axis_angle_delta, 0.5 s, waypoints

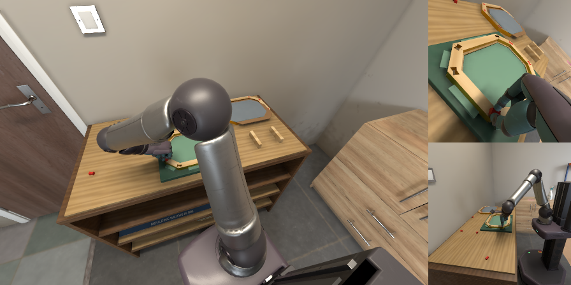R 474 87 67, 2 -6 -100, 10 -99 7, 0, tips 15 36 124, 16 53 125, 7 45 63, -10 43 56, -22 41 51. Base. Camera 11 115 602, 59 -34 -73, -49 -87 0

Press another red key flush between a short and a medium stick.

position: 0.0 -0.1 -0.2; rotation: 0.98 0.18 0.00 3.3; gripper: 0.1; thumb: 0.2 1.2 -0.4; index: 0.2 -1.2 -0.5; middle: 0.0 0.0 0.0; ring: 0.0 0.0 0.0; little: 0.1 0.0 0.1
base: 0.0 0.1 0.0
